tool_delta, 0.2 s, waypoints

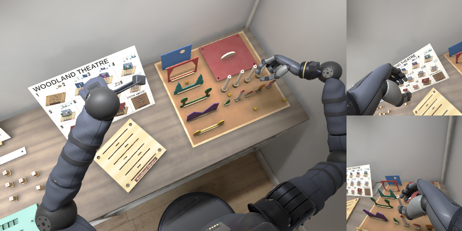R 336 848 467, -73 64 -22, -34 -5 94, 17, tips 15 31 125, 24 63 126, 6 63 125, -10 40 66, -21 39 59. L -201 698 300, 0 100 0, 56 0 -83, 30, tips 15 -24 124, 21 -69 126, 4 -69 125, -12 -70 122, -27 -72 109. Base. Camera 1083, 0 94 33, 100 0 0

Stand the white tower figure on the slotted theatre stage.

R482498515500500500499t500500500i500500500m500499500r500500500l499500500 L500500500500500500499t500500500i500500500m500500500r500500500l500500500 B500500500
